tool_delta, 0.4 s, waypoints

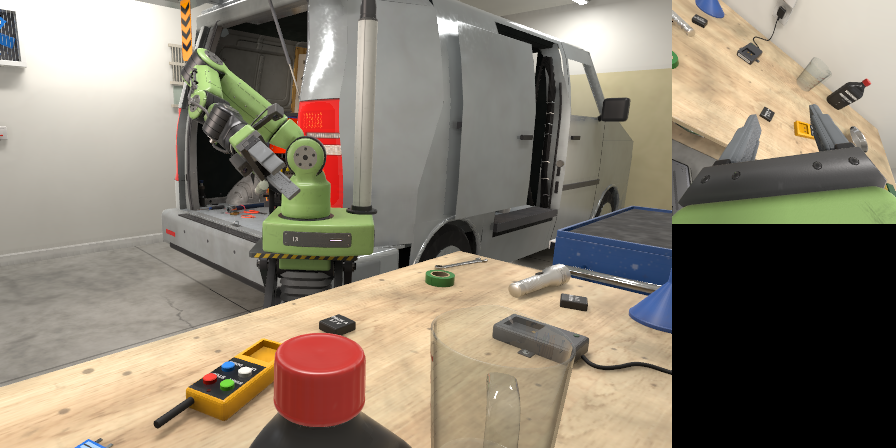R -93 89 804, 63 43 -64, -28 -65 -71, 69. Camera 1219, 0 21 98, 100 -2 0

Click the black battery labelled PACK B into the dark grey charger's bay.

R531490597523503438500
